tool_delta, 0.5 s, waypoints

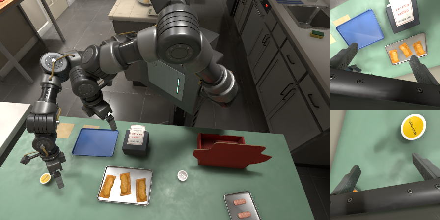R -471 797 198, -5 90 -43, -63 31 72, 110. L -235 568 358, 0 100 0, 77 0 -63, 110. Base. Camera 866, 1 81 58, 100 -2 0

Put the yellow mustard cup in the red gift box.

R560549461468516483500 L501500500 B500500500
